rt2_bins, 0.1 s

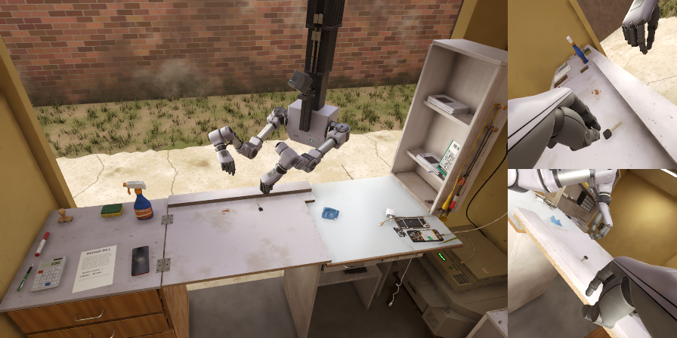R 650 -181 100, 9 18 -98, 43 88 20, 5, tips 15 32 124, 22 61 125, 5 43 74, -11 40 66, -27 38 60. L 701 97 131, 0 0 -100, -75 66 0, 0, tips 14 -43 124, 21 -53 126, 5 -51 125, -12 -41 60, -27 -39 55. Base. Camera 1720 711 1086, -68 -46 -57, -57 82 0

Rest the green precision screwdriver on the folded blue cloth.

0 128 128 128 128 128 128 241 128 128 128 128 128 128 128 128 128 128 128 128 128 128 128 128 128 128 128 128 128 250 128 138 130 129 118 130 128 132 122 128 128 129 128 128 128 128 128 128
